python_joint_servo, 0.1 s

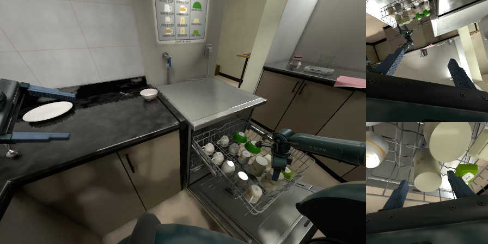R joints 46 82 -75 90 -104 72 147, 330 -540 670, -16 -15 -98, 71 -70 0, 80. L joints 80 79 -59 118 136 -56 107, 406 184 1067, 25 -87 -43, 87 0 49, 92. Torso joints 281. Base. Head -14 37. Camera 114 -21 1223, 78 -19 -60, -24 -97 0
right.servo_j([0.808, 1.426, -1.307, 1.579, -1.822, 1.265, 2.566])
right.gripper.move(0.080)
left.servo_j([1.401, 1.381, -1.031, 2.061, 2.378, -0.982, 1.875])
left.gripper.move(0.092)
torso.move(0.281)
base.move(0.000, 0.000, 0.000)
head.move(-0.245, 0.645)

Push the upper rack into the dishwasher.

right.servo_j([0.820, 1.432, -1.295, 1.592, -1.816, 1.291, 2.566])
left.servo_j([1.401, 1.380, -1.031, 2.061, 2.377, -0.982, 1.876])
head.move(-0.242, 0.645)
